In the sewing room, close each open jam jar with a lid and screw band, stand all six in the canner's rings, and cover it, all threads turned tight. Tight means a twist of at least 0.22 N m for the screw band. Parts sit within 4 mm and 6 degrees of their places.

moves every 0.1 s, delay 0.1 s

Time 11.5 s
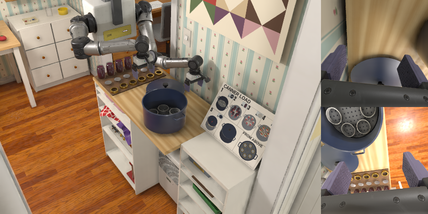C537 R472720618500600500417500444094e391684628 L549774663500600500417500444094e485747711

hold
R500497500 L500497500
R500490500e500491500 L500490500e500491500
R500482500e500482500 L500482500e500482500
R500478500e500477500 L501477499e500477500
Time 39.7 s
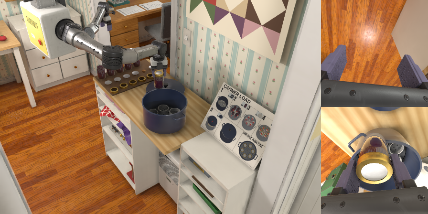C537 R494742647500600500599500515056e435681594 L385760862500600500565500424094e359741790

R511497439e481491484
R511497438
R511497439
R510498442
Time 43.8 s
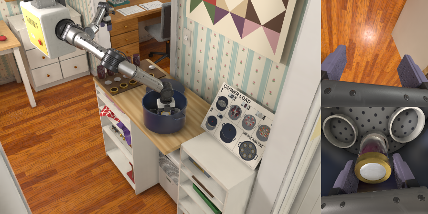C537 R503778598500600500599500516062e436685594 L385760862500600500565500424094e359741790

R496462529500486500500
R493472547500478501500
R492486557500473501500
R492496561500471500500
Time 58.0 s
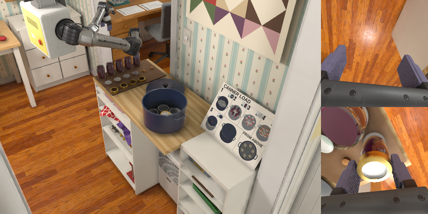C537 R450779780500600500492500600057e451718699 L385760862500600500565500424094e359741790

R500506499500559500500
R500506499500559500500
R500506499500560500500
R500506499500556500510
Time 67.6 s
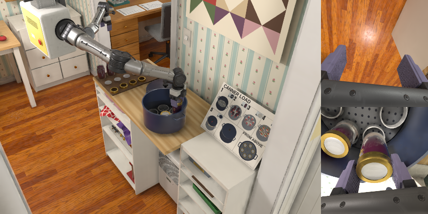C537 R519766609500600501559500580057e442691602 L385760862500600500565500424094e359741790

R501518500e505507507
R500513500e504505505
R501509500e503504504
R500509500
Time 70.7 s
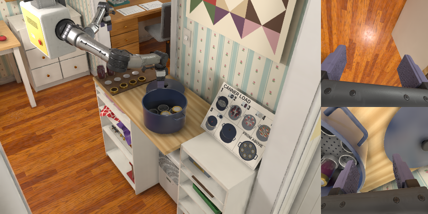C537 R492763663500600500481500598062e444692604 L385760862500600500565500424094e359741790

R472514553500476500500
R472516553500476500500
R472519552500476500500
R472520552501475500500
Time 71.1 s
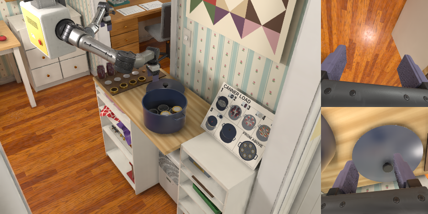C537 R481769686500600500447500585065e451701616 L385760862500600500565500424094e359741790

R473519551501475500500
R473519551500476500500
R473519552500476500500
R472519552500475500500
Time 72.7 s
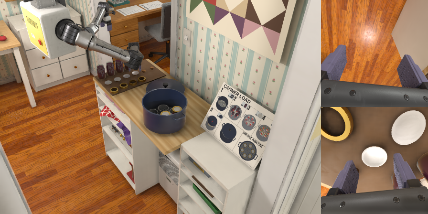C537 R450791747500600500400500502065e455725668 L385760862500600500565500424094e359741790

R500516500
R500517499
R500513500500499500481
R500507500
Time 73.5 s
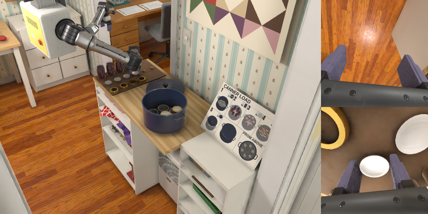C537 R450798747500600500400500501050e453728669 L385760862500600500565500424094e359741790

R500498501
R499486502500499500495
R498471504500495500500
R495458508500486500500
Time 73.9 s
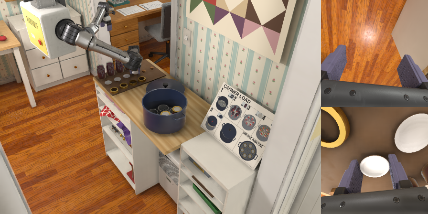C537 R449796747500600500400500500049e454727669 L385760862500600500565500424094e359741790

R491453514500477500500
R485455521500473500500
R481463526499472500500
R478477531499474500500
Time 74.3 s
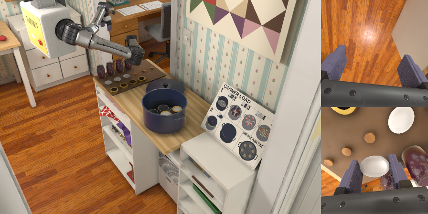C537 R446777753500600501404500471049e458719673 L385760862500600500565500424094e359741790

R477491533500478500500
R480497528500483500500
R485498520500488500500
R493499510501494500500
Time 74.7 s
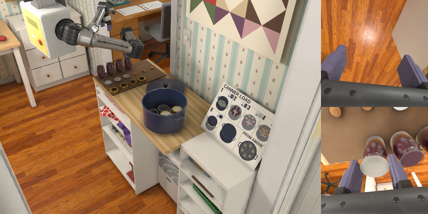C537 R436771766500600500419500441049e456716687 L385760862500600500565500424094e359741790

hold
hold
R500500500500500500500
R500501500
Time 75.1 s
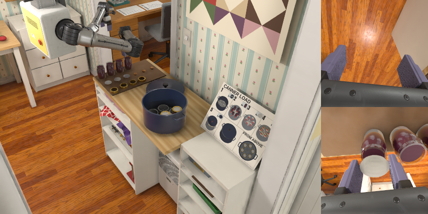C537 R435771769500600501422500437049e455716690 L385760862500600500565500424094e359741790

R501509500499500500500
R502516500
R501514500
R500508500500500500515
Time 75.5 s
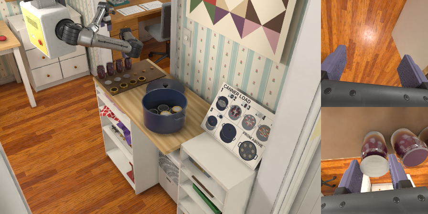C537 R435775769500600500422500437049e454718690 L385760862500600500565500424094e359741790

R501504500
hold
hold
hold
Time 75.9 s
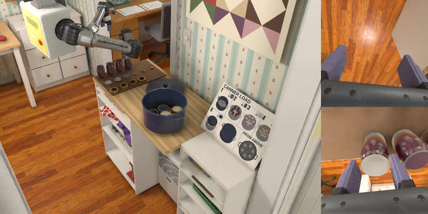C537 R435776769500600499422500437059e454718690 L385760862500600500565500424094e359741790

hold
R501499498500499500500
R506493491500495500500
R512489482500489500500
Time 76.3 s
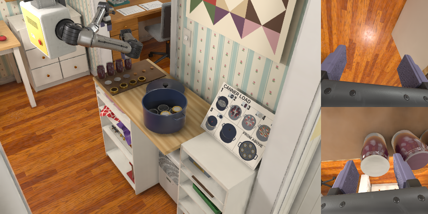C537 R436776768500600499423500436064e454718690 L385760862500600500565500424094e359741790

R522493470500478500500
R528501460500469500500
R530511457500467501500
R529519458500468501500
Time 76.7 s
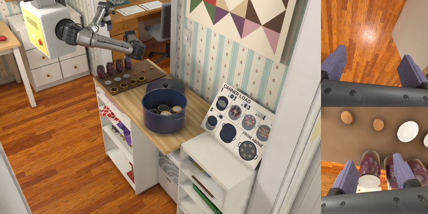C537 R445774754500600500451500413064e459714677 L385760862500600500565500424094e359741790

R527526461500466500500
R526528463500463500500
R523528466500464500500
R520525471500469500500
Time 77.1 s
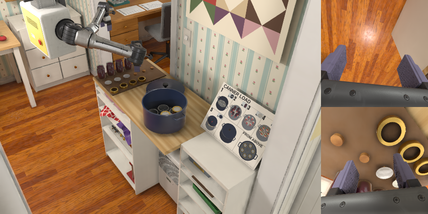C537 R458787736500600500506500400064e460713659 L385760862500600500565500424094e359741790

R516519478500476500500
R511513485500483500500
R506507492500491500500
hold
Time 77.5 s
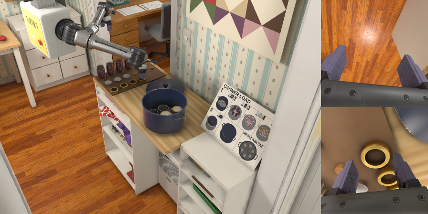C537 R462793729500600500532500405064e460713655 L385760862500600500565500424094e359741790

hold
hold
R499509501500500499500
R499517502
R499520502
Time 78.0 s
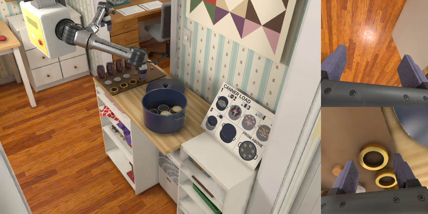C537 R463794728500600500533500406064e460714655 L385760862500600500565500424094e359741790

R500515501500500500460
R500509500500500500460
R500503500500500500460
R500500500
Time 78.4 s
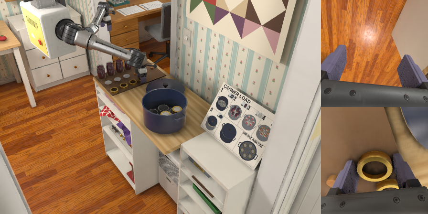C537 R462801729500600500533500406064e459717657 L385760862500600500565500424094e359741790

R500499500500500500460
R500499500500500500490
R499498501500498500490
R495488508500487500490
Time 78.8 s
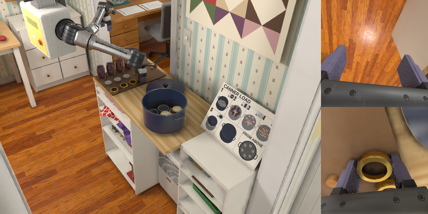C537 R462801729500600500533500406056e459717657 L385760862500600500565500424094e359741790

R489476516500475500500e506485511
R483468525500461500500
R479467530500451500500
R477467533499447500500
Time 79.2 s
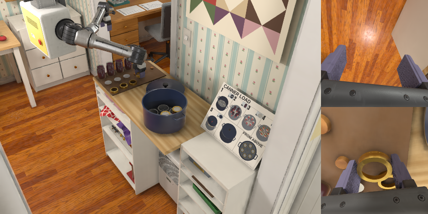C537 R458792735501600500564500423056e461712661 L385760862500600500565500424094e359741790

R476468533499449500500
R475466536500463501500
R474467538500479501500
R472476540500491500500
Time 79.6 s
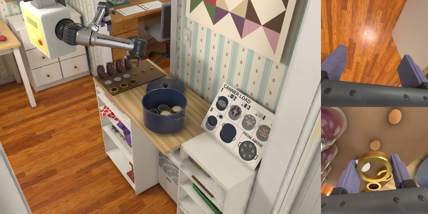C537 R448778750500600500598500482056e462705674 L385760862500600500565500424094e359741790

R471488540
R476495533
R483497523
R492498511
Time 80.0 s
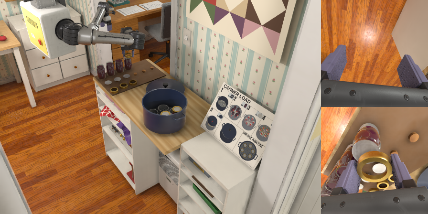C537 R437771766500600500599500490056e459704691 L385760862500600500565500424094e359741790

R498499503
hold
hold
R501507501
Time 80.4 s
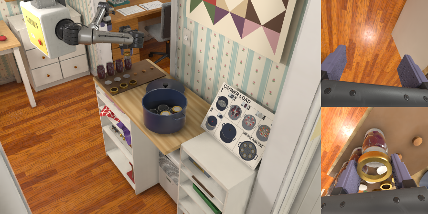C537 R435770769500600500599500489056e458704694 L385760862500600500565500424094e359741790

R501513501
R500515500
R500514500
R501512500
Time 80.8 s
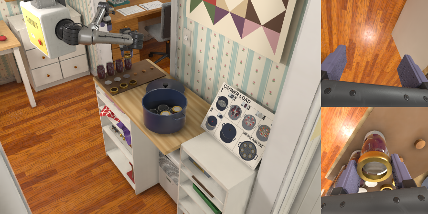C537 R435775769500600500599500489056e457706694 L385760862500600500565500424094e359741790

R500510500
R500505500
hold
hold
R500505499500522500500
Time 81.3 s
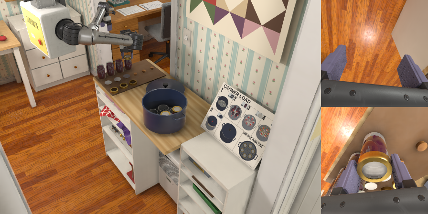C537 R435778769500600500599500489056e456708694 L385760862500600500565500424094e359741790

R500505498500546501500
R500505498500556500500
R500505499500556500500
R500505499500556500500
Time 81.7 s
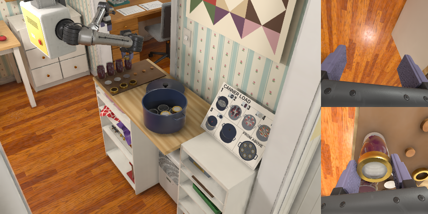C537 R435778769500600500574500433056e456711693 L385760862500600500565500424094e359741790

R500505499500556500500
R500505499500556500500
R500505499500557500500
R500505499500556500500
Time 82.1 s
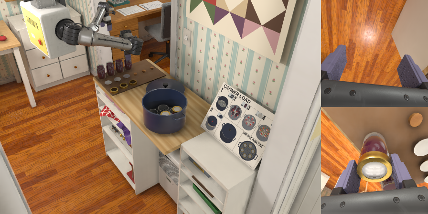C537 R435778769500600500511500401056e455715692 L385760862500600500565500424094e359741790

R500505499500557500500
R500505499500557500500
R500505499500557500500
R500505499500556500500
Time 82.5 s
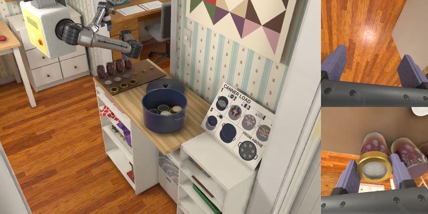C537 R435778769500600500434500425056e453720691 L385760862500600500565500424094e359741790

R500505499500556500500
R500505499500556500500
R500505499500557500500
R500505499500557500500
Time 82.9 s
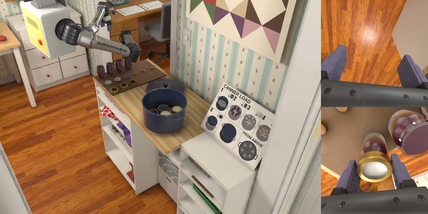C537 R435778769500600500400500497056e451725689 L385760862500600500565500424094e359741790

R500505499500557500500
R500505499500557500500
R500505499500556500500
R500505499499556500500
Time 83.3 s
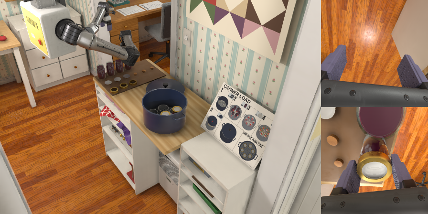C537 R435779769500600500438500579056e447732688 L385760862500600500565500424094e359741790

R500505499499557500500
R500505499500557500500
R500505499500556500500
R500505499500556500500
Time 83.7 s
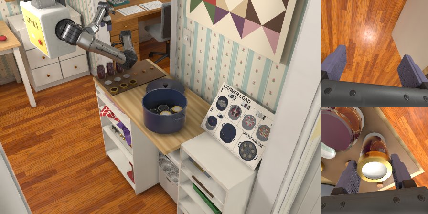C537 R435779769500600500516500599056e442739688 L385760862500600500565500424094e359741790

R500505499500556500500
R500505499500557500500
R500505499500553500510
R500505499500534500508
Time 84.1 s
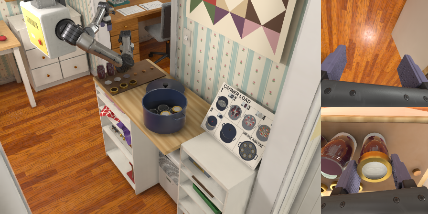C537 R435779769500600500577500563056e437744688 L385760862500600500565500424094e359741790

hold
hold
R500498500500499500500
R500489500500492500500
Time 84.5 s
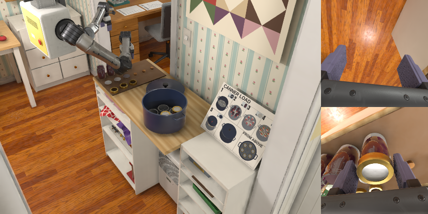C537 R435780769500600500593500538064e434747688 L385761862500600500565500424094e359741790

R501481501500483500500
R501485501500468500500
R501494500500455500500
R500500500500449500500
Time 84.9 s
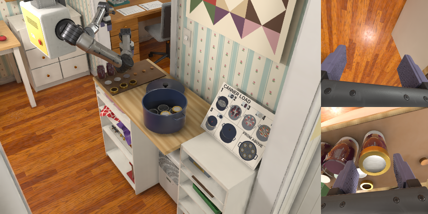C537 R435775769500600500579500561064e438743689 L385760862500600500565500424094e359741790

R500500500500448500500
R500500500500448500500
R500500500500447500500
R500500500500447500500
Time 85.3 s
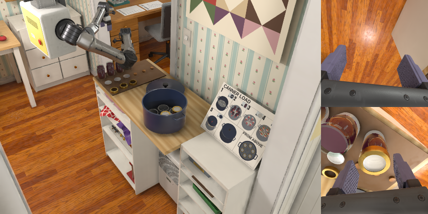C537 R435775769500600500515500599064e444736688 L385760862500600500565500424094e359741790

R500500500500447500500
R500500500500448500500
R500499500500448500500
R500499500500448500500
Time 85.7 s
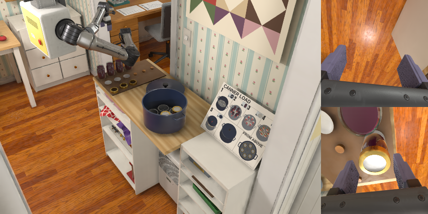C537 R435775769500600500441500580064e448730688 L385760862500600500565500424094e359741790

R500500500500447501500
R500500500500447500500
R501500500500451500500
R500500500500470500500
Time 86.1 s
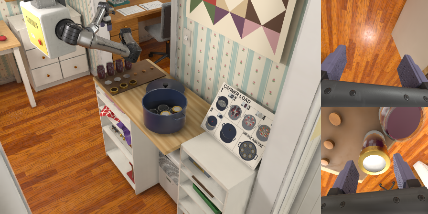C537 R435774769500600500401500515064e452724689 L385760862500600500565500424094e359741790

R500500500500489500500
hold
hold
R500508500
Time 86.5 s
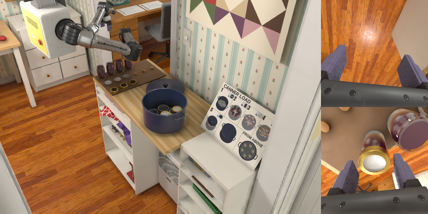C537 R435775769500600500401500487064e452722690 L385760862500600500565500424094e359741790

R500516500500501500460
R500513500500500500460
R500504500500500500460
R501499500500500500460
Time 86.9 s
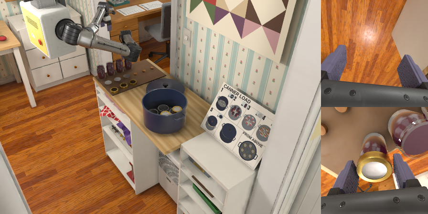C537 R435779769500600500401500488059e451724690 L385760862500600500565500424094e359741790

R500500500500504500490
R500502500500522500490
R500505499499542500490
R499509499499552499500
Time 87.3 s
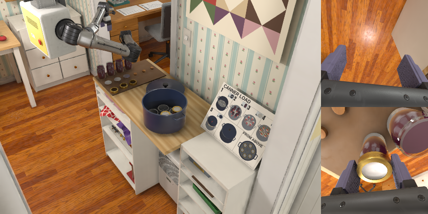C537 R435779769500600500400500501057e451725689 L385760862500600500565500424094e359741790

R499511498499553499500
R499513497499553500500e488522496
R498515497499554500500
R498515496498554499500
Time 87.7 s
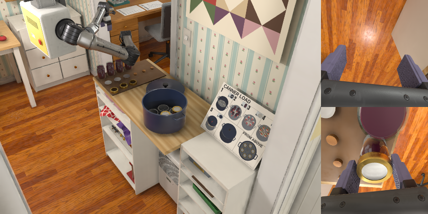C537 R435780769500600500429500570057e447731688 L385760862500600500565500424094e359741790

R498517495498554500500
R498517495498554500500
R498517495498554500500
R498517495498554499500
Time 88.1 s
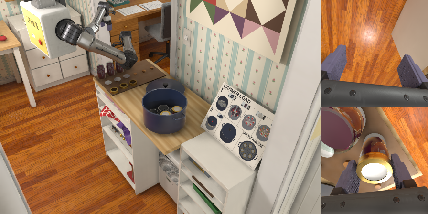C537 R435780769500600500500500600057e443738688 L385760863500600500565500424094e359741790

R498517495498554499500
R498517495498554500500
R497517495499551500500
R496517495499533500500
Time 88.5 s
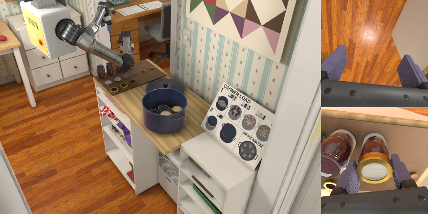C537 R435780769500600500571500571057e437744688 L386760863500600500565500424094e359741790

R496517495499513501500
hold
R496517496
R497513495
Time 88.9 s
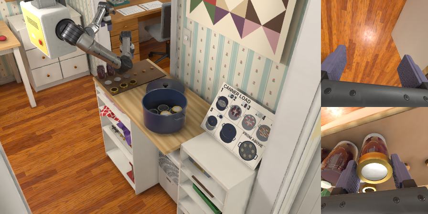C537 R435780769500600500587500548057e435746688 L386760862500600500565500424094e359741790

R503496490499498500500
R511477482500493500500
R522467470501488500500
R529470459500486500500e529477459
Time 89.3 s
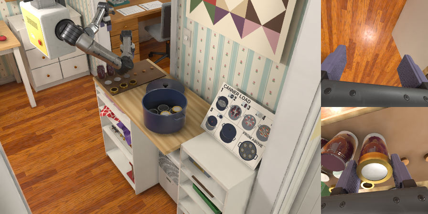C537 R438775763500600500584500554057e438745685 L385761862500600500565500424094e359741790

R531478451500485500500e529474450
R531482448500484500500
R531483448500484500500
R531483449500484500500
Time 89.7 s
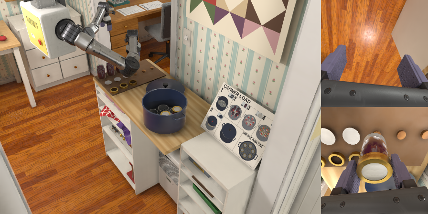C537 R451766742500600500570500572057e448736665 L385760862500600500565500424094e359741790

R531483449500484500500
R531484449500484500500
R531484449500485500500
R531484450499485500500
